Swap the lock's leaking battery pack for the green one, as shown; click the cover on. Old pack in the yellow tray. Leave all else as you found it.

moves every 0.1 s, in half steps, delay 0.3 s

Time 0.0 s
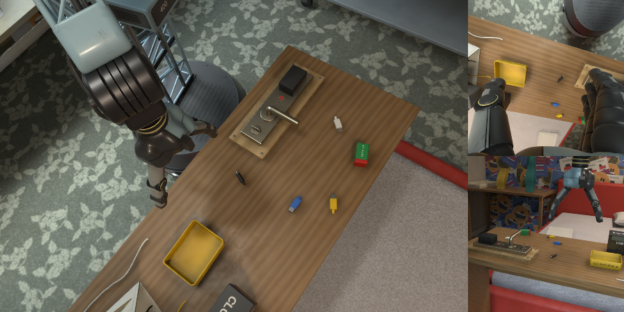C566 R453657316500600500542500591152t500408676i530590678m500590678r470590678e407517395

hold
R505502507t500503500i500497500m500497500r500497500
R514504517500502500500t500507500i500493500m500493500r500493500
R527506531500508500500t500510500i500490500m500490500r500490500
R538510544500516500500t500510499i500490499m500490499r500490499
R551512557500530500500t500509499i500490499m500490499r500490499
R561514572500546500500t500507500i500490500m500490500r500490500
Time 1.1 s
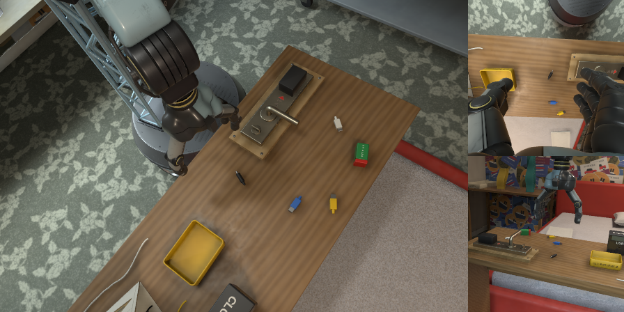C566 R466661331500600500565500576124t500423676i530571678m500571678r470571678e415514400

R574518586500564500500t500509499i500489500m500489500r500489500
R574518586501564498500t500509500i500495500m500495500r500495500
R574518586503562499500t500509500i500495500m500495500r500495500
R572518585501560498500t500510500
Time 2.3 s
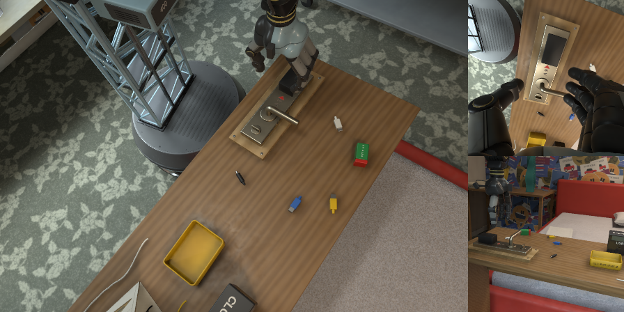C566 R510673384500600500589500455082t500445676i530550678m500550678r470550678e449512420

R515524515
R505514507
hold
hold
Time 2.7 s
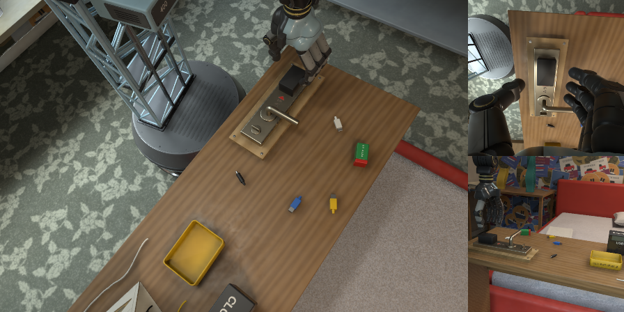C566 R517679393500600500580500440080t500447676i530550678m500550678r470550678e458514423

hold
R499514497t500502500i500498500m500498500r500498500
R499532497t500505500i500495500m500495500r500495500
R498548499
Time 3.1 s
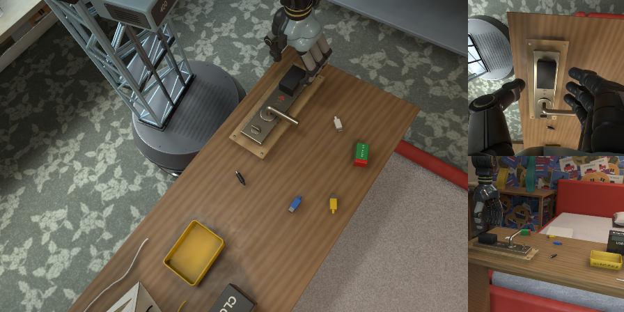C566 R518680393500600500580500440080t500447676i530550678m500550678r470550678e460515422

R500554500t500505500i500495500m500495500r500495500
R500548500t500505500i500495500m500495500r500495500
R500540500t500505500i500495500m500495500r500495500
R500528500t500505500i500495500m500495500r500495500
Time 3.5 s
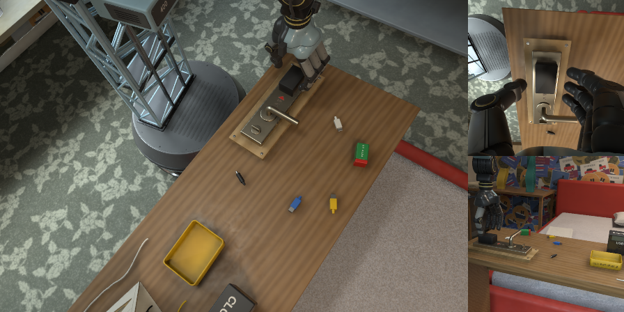C566 R518687393500600500580500440072t500450676i530546678m500546678r470546678e464518419

R498518499t500505500i500495500m500495500r500495500
R500508500t500505500i500495500m500495500r500495500
Rt500505500i500495500m500495500r500495500
R500500500t500505500i500495500m500495500r500495500
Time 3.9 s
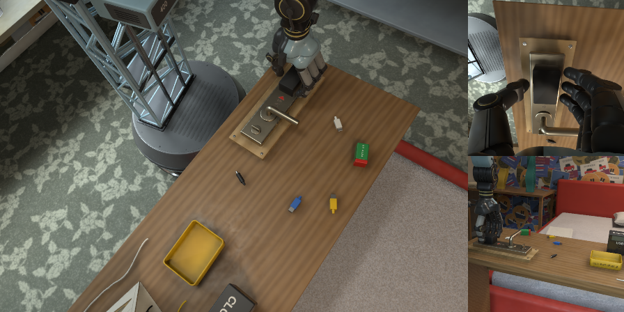C566 R518695393500600500580500440061t500456676i530541678m500541678r470541678e470523416

Rt500505500i500495500m500495500r500495500
Rt500505500i500495500m500495500r500495500
Rt500506500i500495500m500495500r500495500
Rt500506500i500499500m500499500r500495500
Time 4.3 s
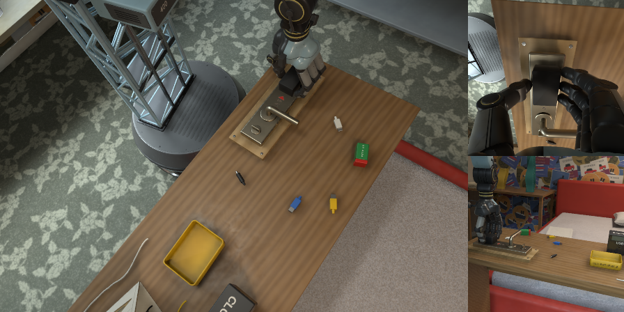C566 R518696393500600500580500440050t500461676i530535678m500535678r470535678e471523416

Rt500508498i500496499m500496499r500496499
Rt500517495i500491498m500492498r500492498
Rt500524491i500487496m500487496r500488496
R500498500t500523492
R500492500t500524492i500486496m500486496r500486496
R500482500m500487497
R500468500i500487497r500487497e475484504
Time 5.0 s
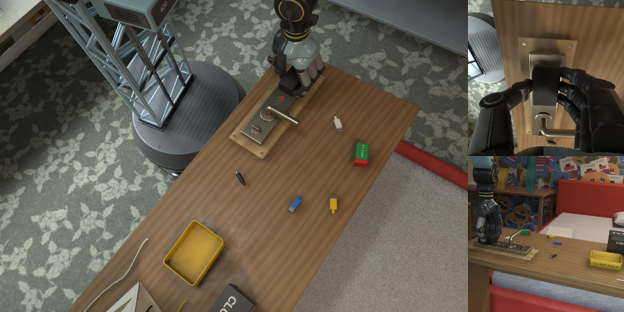C566 R518696393500600500580500440042t500466676i530531678m500531678r470531678e471523416

R500460500
R503450499
R508448498
R529468489
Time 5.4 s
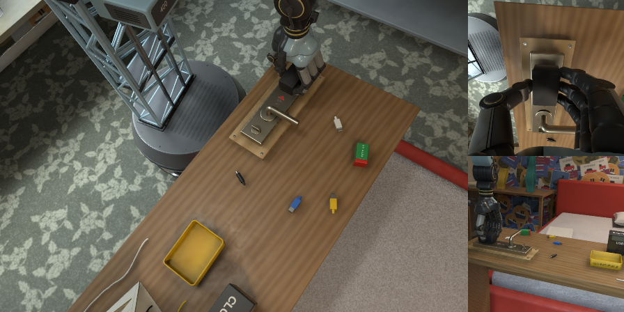C566 R518692393500600500580500440041t500466676i530531678m500531678r470531678e468522416

R553494479
R574520472
R585532469
R588540468
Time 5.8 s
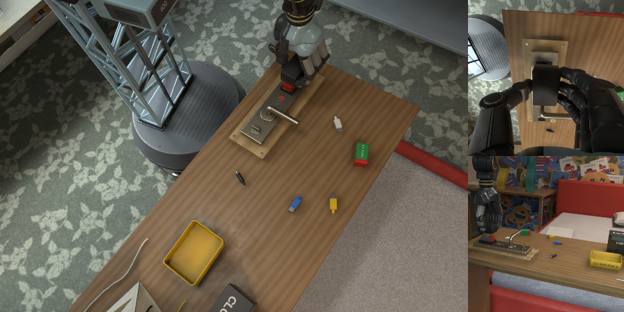C566 R520683392500600500580499440041t500466676i530531678m500531678r470531678e463518419

R584544468
R565546477
R544546486
R522540494
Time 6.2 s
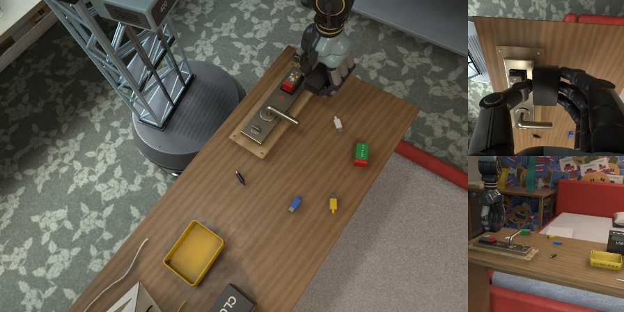C566 R537689386499600500580501440041t500466676i530531678m500531678r470531678e474527414

R508530498
R500514500
R500504500
hold
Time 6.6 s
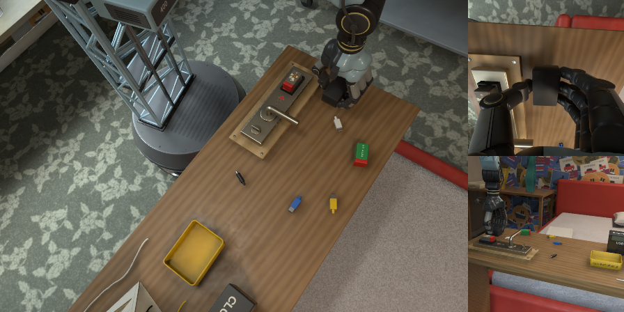C566 R547698382499600500580501440041t500466676i530531678m500531678r470531678e484536409

hold
R500508500
R500516500
R500520500
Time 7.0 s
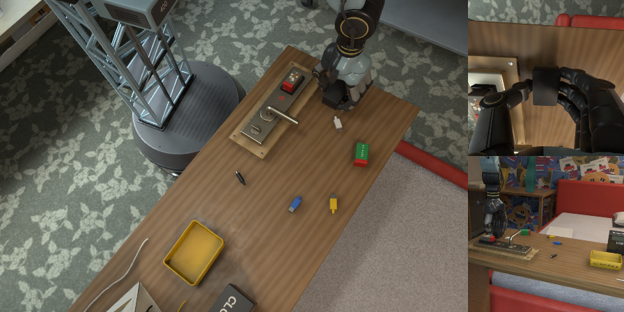C566 R547700382500600500580500440041t500466676i530531678m500531678r470531678e485537409

R499518502
R499514502
R500510500
hold
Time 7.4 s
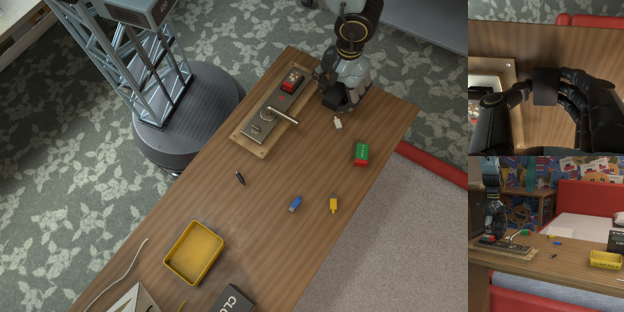C566 R548703382500600500580500440041t500466676i530531678m500531678r470531678e487539408

hold
Rt500518495i500490498m500490498r500490498
R500500500t500506498i500496499m500497499r500496499
Rt500499500i500501500m500501500r500501500
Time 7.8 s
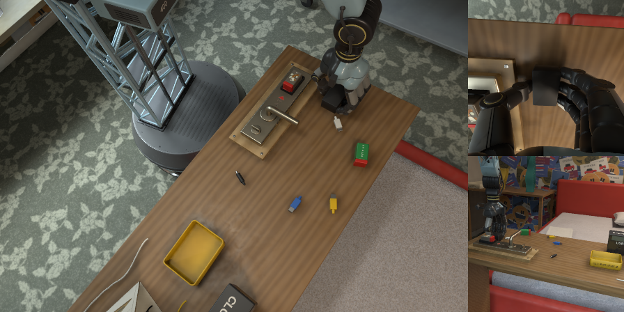C566 R547705382500600500580500440041t500466676i530531678m500531678r470531678e488540408

hold
Ri500501500m500501500r500501500
Rt500499500i500501500m500501500r500501500
Rt500498500i500503500m500503500r500503500
Rt500495500i500505500m500505500r500505500
R500494500t500498500i500502500m500502500r500502500
R500480500t500496500i500503500m500503500r500504500
R497464501t500498500
R492446502i500502500m500502500r500502500
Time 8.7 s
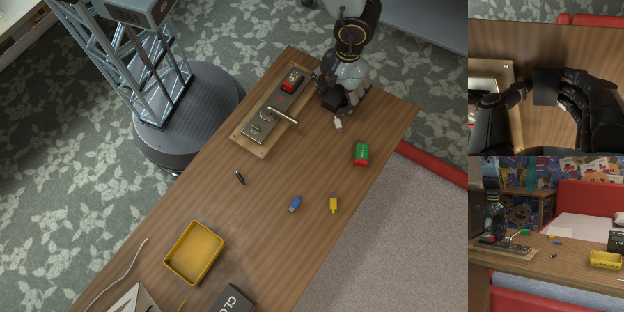C566 R547705382500600500580500440051t500461676i530536678m500536678r470536678e488540408

R478432506
R453428515m500501500
R427436524
R410456531
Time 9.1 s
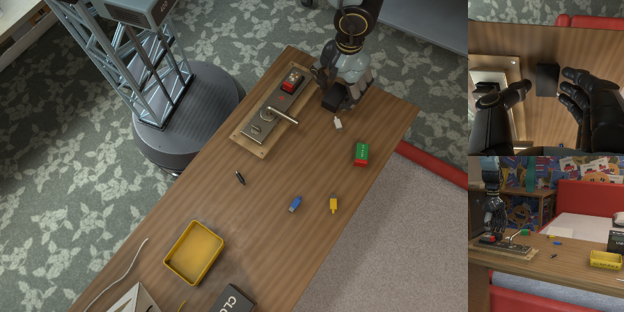C566 R546696383500600500580500440055t500459676i530538678m500538678r470539678e484536410

R406476535
R416492532
R432502524
R455512516
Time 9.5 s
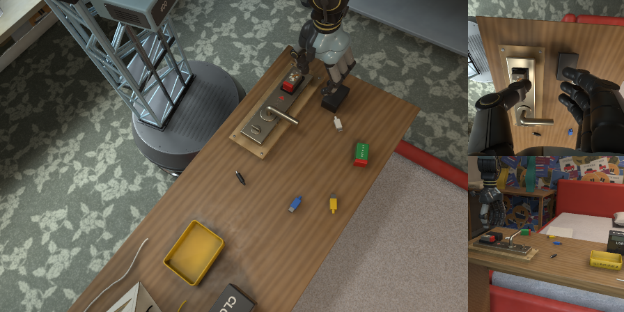C566 R531685388501600500580499440056t500459676i530538678m500539678r470539678e471523416

R474516511
R488510505
R497504501
hold
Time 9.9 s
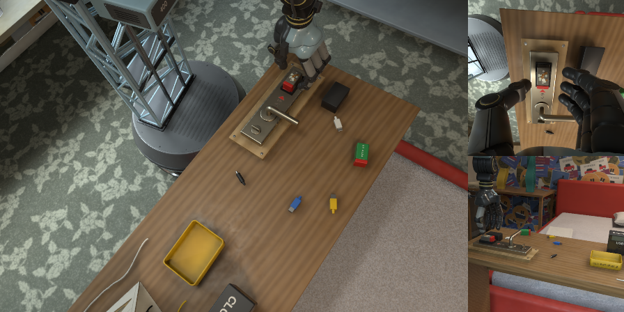C566 R518686392501600500580499440056t500459676i530538678m500539678r470539678e464518419

hold
R500512500t500502500i500497500m500498500r500497500
R500526500t500505500i500495500m500495500r500495500
R500532500500502500500i500495500r500495500
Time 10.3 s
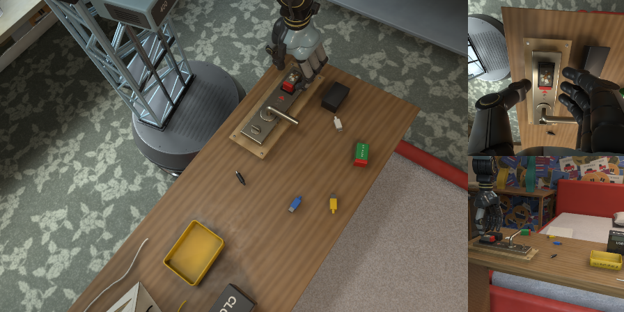C566 R518687393500600500580500440056t500459676i530538678m500539678r470539678e464518419

R500530500t500505500i500495500m500495500r500495500
R500522500t500505500i500495500m500495500r500495500
R500516500t500505500i500495500m500495500r500495500
Rt500505500i500495500m500495500r500495500
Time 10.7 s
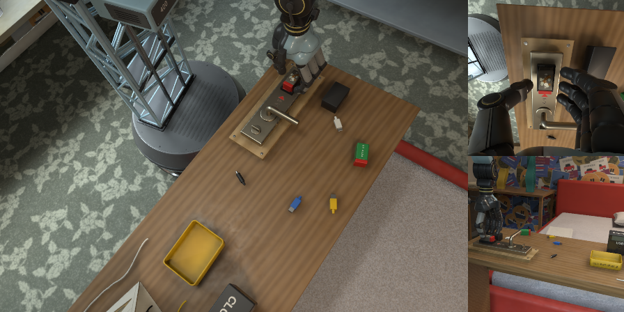C566 R518692393500600500580500440048t500463676i530534678m500535678r470534678e467521417

Rt500505500i500495500m500495500r500495500
Rt500505500i500495500m500495500r500495500
Rt500505500i500495500m500495500r500495500
Rt500505500i500495500m500495500r500495500
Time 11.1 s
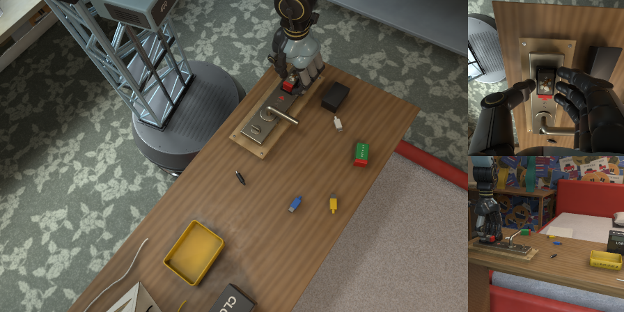C566 R518694393500600500580500439036t500469676i530528678m500529678r470528678e470523416

Rt500501500i500495500m500495500r500495500
Rt500504499i500498499m500498499r500498499
Rt500513496i500494498m500495498r500494498
Rt500521492i500490496m500491497r500490496
R500500500t500523491i500488496m500489496r500488496
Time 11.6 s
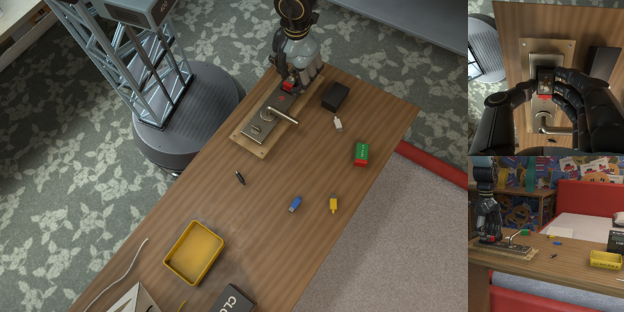C566 R518694393500600500580500439027t500473676i530523679m500523678r470523679e470523416

Rt500523491i500487496m500488496r500487496
R500492500
R500484500
R500472500t500522491
R497462496
R489452483500502500500e457476504
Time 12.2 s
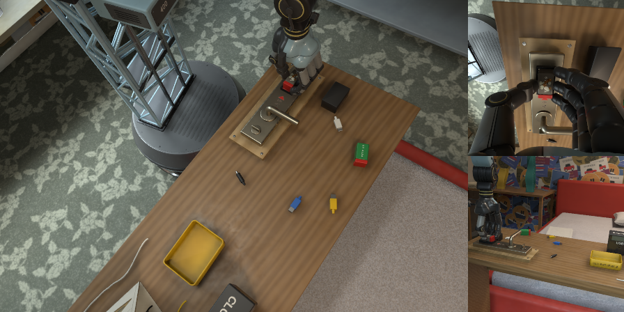C566 R518694393500600500580500440024t500475676i530522678m500523678r470522678e469522416

R479446463500508500500
R465448440500518500500
R455452425502526501500
R449458415502534501500
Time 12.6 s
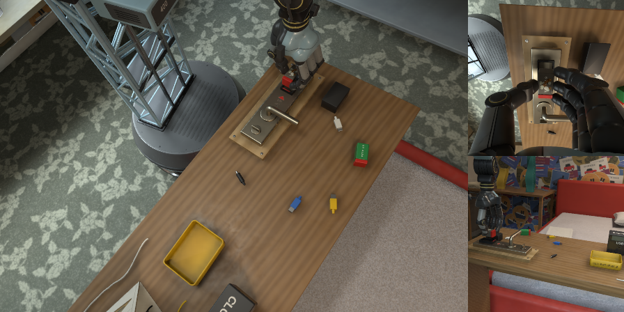C566 R516685390500600500579500439024t500475675i530522678m500523678r470522678e463518418

R444462410500538500500
R445468408500538500500
R445472408500538500500
R445478406499538502500
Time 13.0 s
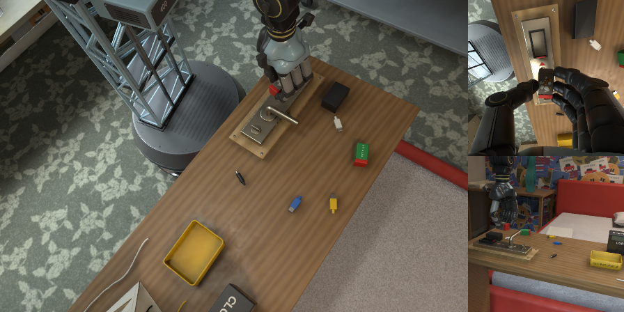C566 R507676374500600500565500424024t500475675i530522678m500523678r470522678e453514417

R444486407499540502500
R444498407499540502500
R445508406500540500500
R445514406498538499500
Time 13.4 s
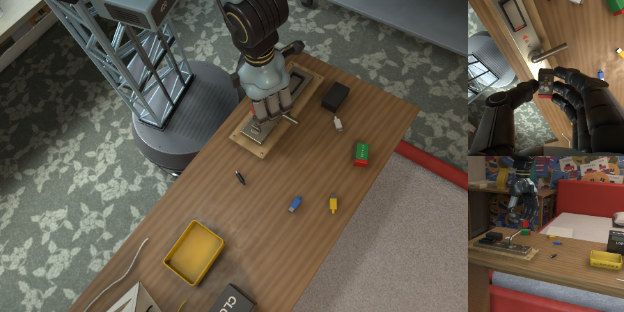C566 R496670355500600500541500409024t500475675i530522678m500523678r470522678e447513413

R444514407497538501500
R442516406499538502500
R445516406500538500500
R443516405498540499500
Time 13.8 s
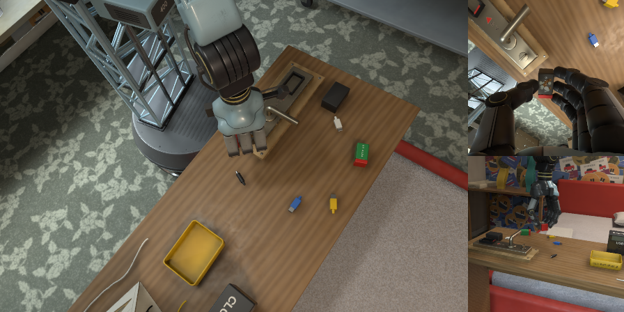C566 R484672335500600500514500401024t500475675i530522678m500523678r470522678e446517405

R444516407497540501500e493534446
R445516408497538501500
R444518407499538502500
R444518407500540500500
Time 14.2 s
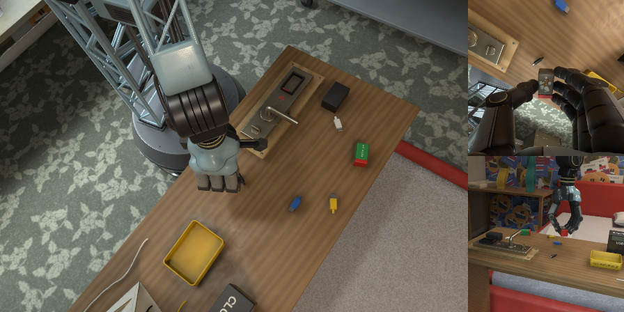C566 R472675315500600501485501401024t500475675i530522678m500523678r470522678e447523394

R445520408498538499500
R444522410497534501500
R451524418497530501500
R460526432497520501500
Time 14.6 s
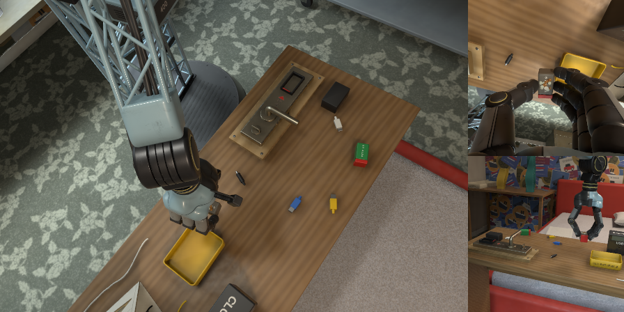C566 R461679296500600501458501409024t500475675i530522678m500523678r470522678e446532382

R469528449498512499500
R479524468
R489520483
R497512494
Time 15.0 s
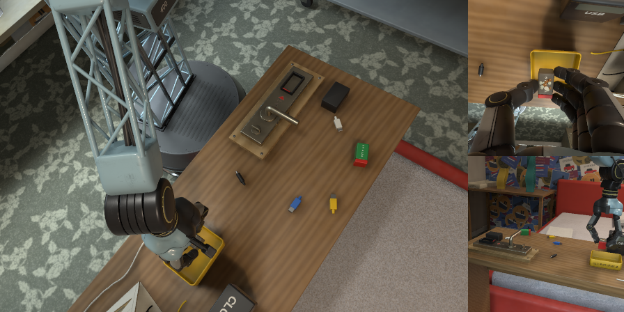C566 R452685280500600501442500419024t500475675i530522678m500523678r470522678e444542371

hold
hold
hold
R509514500
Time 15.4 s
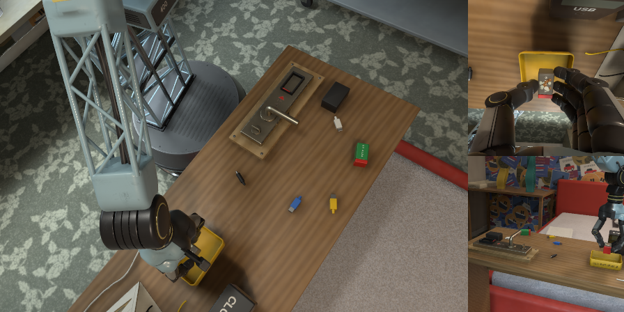C566 R449688276500600500441500419024t500475675i530522678m500523678r470522678e443547366

R517530498500498500500
R517546498
R513550498499498502500
R507544499
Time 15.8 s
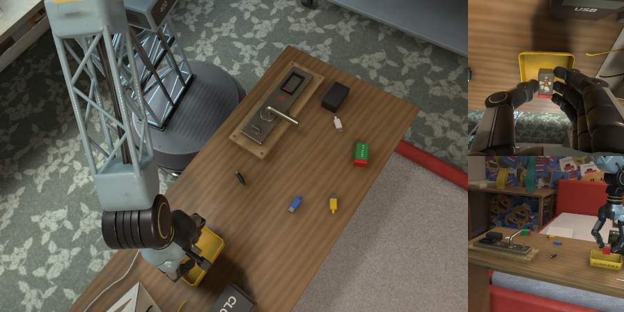C566 R450690276500600500441500419024t500475675i530522678m500523678r470522678e444547366

R504536500
R500524500
R497514501
R500506500
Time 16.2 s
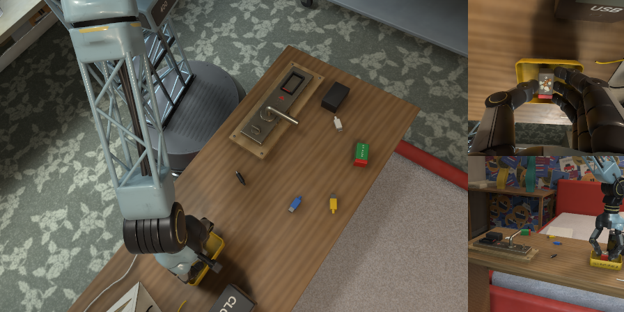C566 R453700276499600500442500419024t500475675i530522678m500523678r470522678e446553362

hold
R500502500
hold
Rt500517494i500490497m500491498r500490497
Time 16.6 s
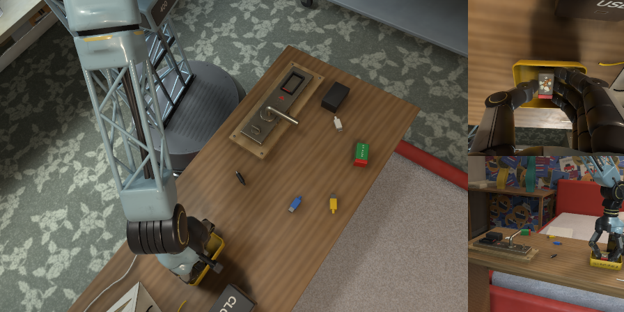C566 R453702276500600500442499419025t500474676i530523678m500523678r470523678e447555361

Rt500506498i500497499m500497499r500497499
R500500500t500499500i500501500m500501500r500501500
hold
Ri500501500m500501500r500501500
Rt500499500i500501500m500501500r500501500
Rt500497500i500503500m500503500r500503500
Rt500496500i500504500m500504500r500504500
Ri500503500m500503500
R500494500i500502500
R500480500t500496500i500505500m500504500r500504500
R501464503t500493500i500508500m500507500r500508500
R504450505500498500500t500490500i500510500m500510500r500510500
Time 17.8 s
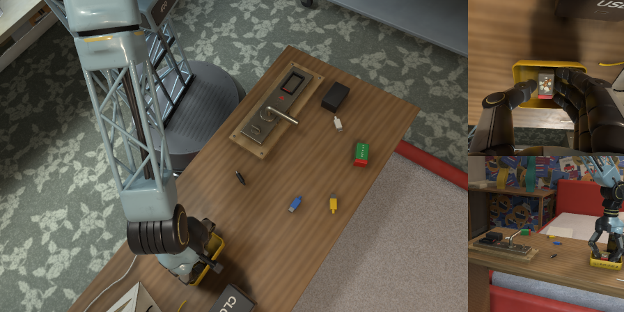C566 R453703276499600500442500419035t500470676i530527678m500528678r470528678e447555361

R519446511501494498500
R542450523500488500500
R564460537500478500500t500498500
R583468548502462501500
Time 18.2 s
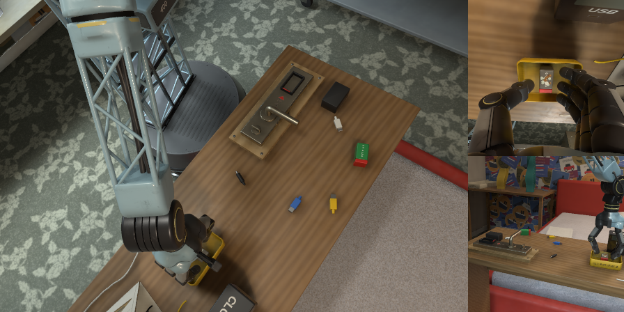C566 R453696276500600500442499418047t500463676i530535678m500534678r470535678e446551364

R592474553502450501500
R597480556502446501500
R600482555500446500500
R599486557501444498500
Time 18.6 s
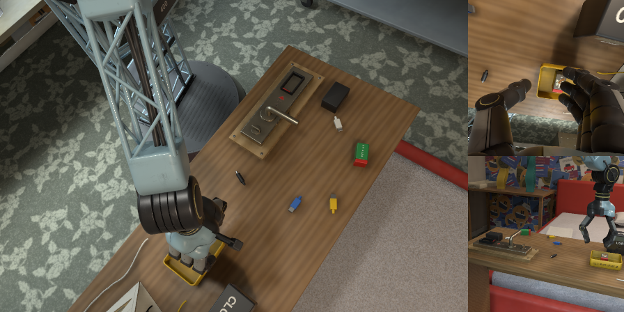C566 R465687283500600499456499410056t500459676i530539678m500539678r470539678e449544371

R597488556501444498500
R600492555500444500500
R600500555502444501500
R602506556502444501500
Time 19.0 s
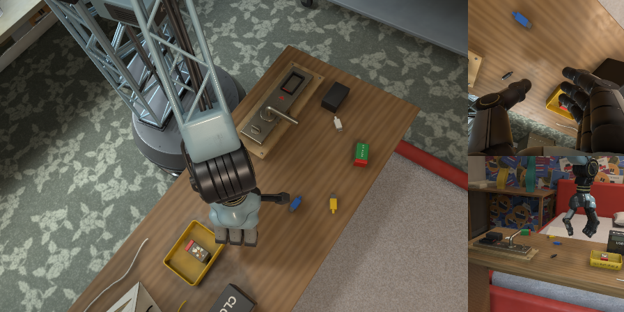C566 R485684295500600499495499400056t500459676i530539678m500539678r470539678e454540378

R598510554500446500500e524508506
R599512557501446498500
R597512556501444498500
R598512554500444500500
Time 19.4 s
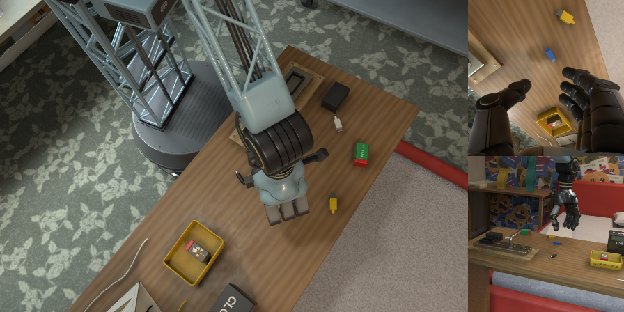C566 R506683306500600500535500406056t500459676i530539678m500539678r470539678e460539382

R600512555500444500500
R599516557500444500500
R598516554501446498500
R594518554501450498500
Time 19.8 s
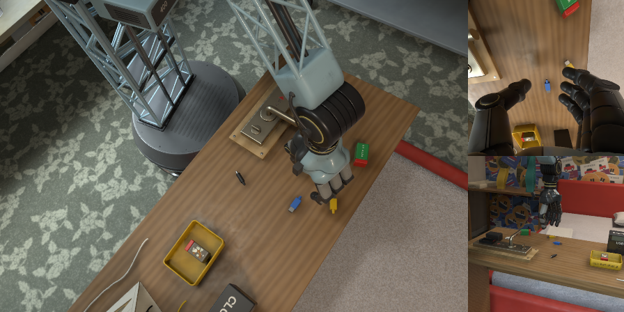C566 R526685318500600500569500428056t500459676i530539678m500539678r470539678e466542383

R584522546500458500500
R570526538500472500500
R552526531500484500500
R532524520499492497500
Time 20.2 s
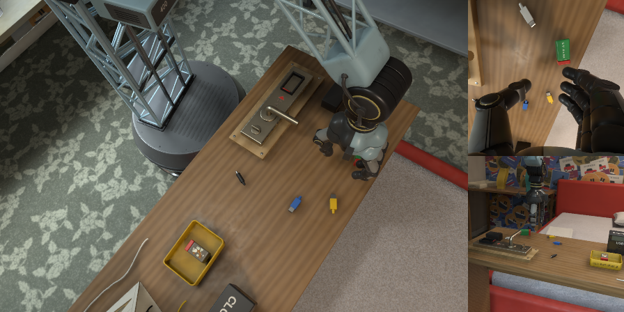C566 R547689330500600500592500460056t500459676i530539678m500539678r470539678e475547384

R517520511
R505510503
hold
hold
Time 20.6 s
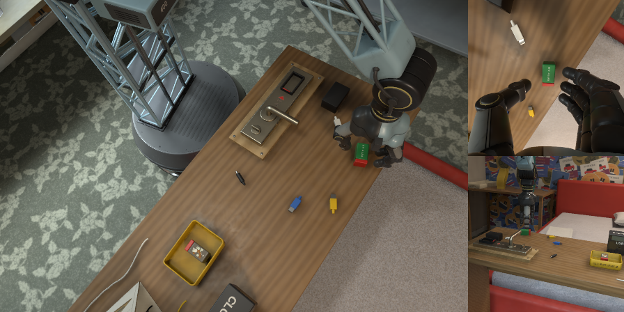C566 R558694336500600500597500474056t500459676i530539678m500539678r470539678e482553385

R500512500500498500500t500501500i500498500m500499500r500498500
R502524501t500504500i500495500m500495500r500495500
R502530501t500505500i500494500r500494500
R502526501500498500500t500505500i500494500m500495500r500494500
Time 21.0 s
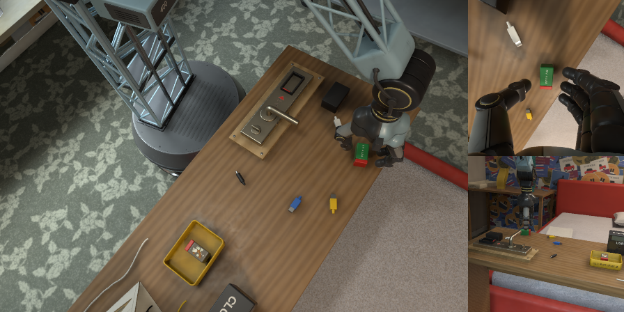C566 R559696337500600500597500475056t500459676i530539678m500539678r470539678e482554384

R500518500t500505500i500494500m500495500r500494500
R500514500500500500500t500505500i500494500m500495500r500494500
Rt500505500i500494500m500495500r500494500
Rt500505500i500494500m500495500r500494500
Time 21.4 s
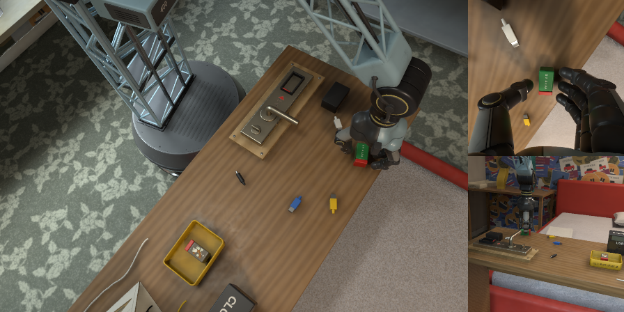C566 R559701337500600500597500476046t500464676i530532678m500533678r470532678e484557383

R500500500t500505500i500494500m500495500r500494500
Rt500505500i500494500m500495500r500494500
Rt500505500i500494500m500495500r500494500
Rt500501500i500499500m500495500r500499500
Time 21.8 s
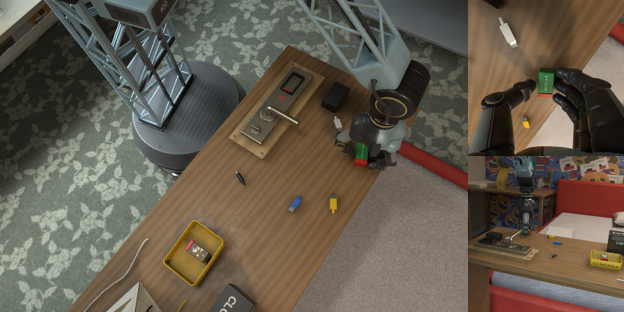C566 R559703337500600500597500476034t500469676i530525678m500527678r470525678e484558383

Rm500495500
Rt500502499i500498499m500499500r500497499
R500498500t500510497i500493498m500497499r500493498
R500488500t500519494i500489497m500492497r500489497
R498476504t500525490i500486495m500488495r500486495
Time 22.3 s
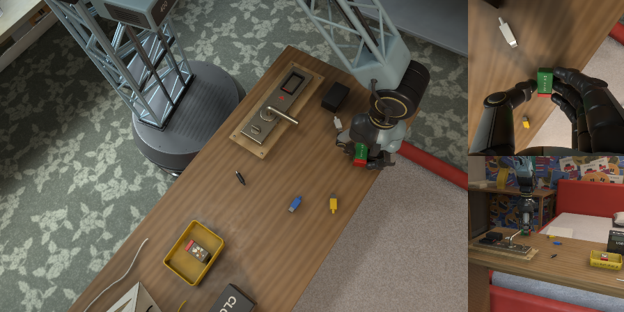C566 R559703337500600500597500476027t500471676i530522679m500522678r470522679e485558383

R490460515500502500500m500489496
R479450530500506500500t500523491m500489496r500486495
R463448550500512500500
R451452569500516500500m500488496
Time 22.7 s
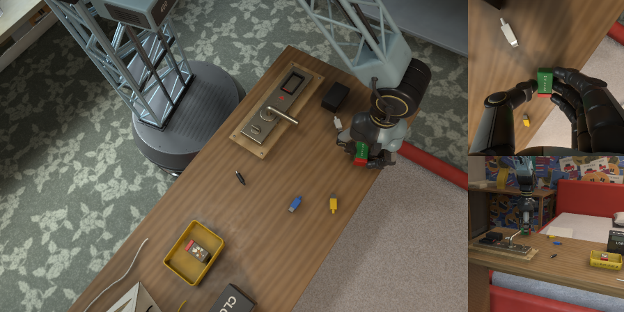C566 R559701337500600500597500476024t500473676i530520678m500521678r470521678e484557383

R441458582502518501500
R436464588502520501500
R430474590502522501500
R431480592502522501500
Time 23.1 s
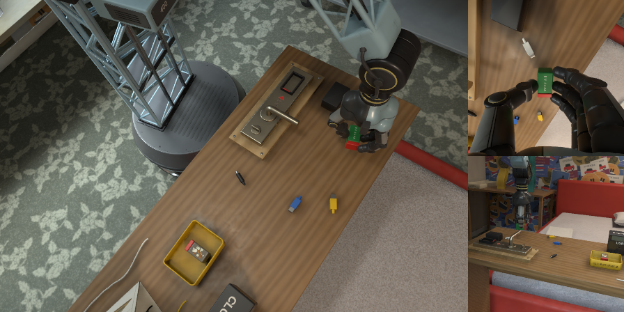C566 R552691347501600500595499469024t500474675i530520678m500521678r470521678e478544391

R432486595501522503500
R432488595501520503500
R434492591502520501500
R438496584502518501500
